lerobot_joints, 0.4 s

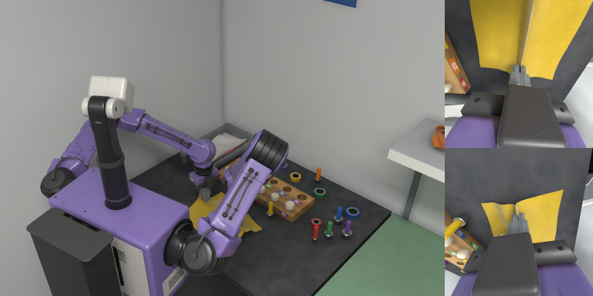R joints 140 13 27 117 121 45 -27, 427 -131 47, 1 0 -100, -94 35 -1, 2. L joints 112 17 57 95 -48 -74 -24, 489 41 46, 1 -1 -100, -94 35 -1, 2. Torso joints 688. Base. Camera -561 -700 1159, 69 44 -57, 52 -85 -2
{"right_j1.pos": 139.5, "right_j2.pos": 13.3, "right_j3.pos": 27.4, "right_j4.pos": 117.4, "right_j5.pos": 121.2, "right_j6.pos": 44.9, "right_j7.pos": -27.3, "right_grip.pos": 3, "left_j1.pos": 112.0, "left_j2.pos": 17.3, "left_j3.pos": 56.5, "left_j4.pos": 94.7, "left_j5.pos": -48.4, "left_j6.pos": -74.2, "left_j7.pos": -23.6, "left_grip.pos": 2, "t1.pos": 688.2, "forward.pos": 0.0, "left.pos": 0.0, "turn_left.pos": 0.0}

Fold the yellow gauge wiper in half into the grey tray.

{"right_j1.pos": 146.7, "right_j2.pos": 17.2, "right_j3.pos": 29.9, "right_j4.pos": 118.0, "right_j5.pos": 123.5, "right_j6.pos": 54.6, "right_j7.pos": -34.0, "right_grip.pos": 0, "left_j1.pos": 117.3, "left_j2.pos": 18.6, "left_j3.pos": 59.5, "left_j4.pos": 95.0, "left_j5.pos": -41.0, "left_j6.pos": -81.7, "left_j7.pos": -22.5, "left_grip.pos": 0, "t1.pos": 688.1, "forward.pos": 0.0, "left.pos": 0.0, "turn_left.pos": 0.0}
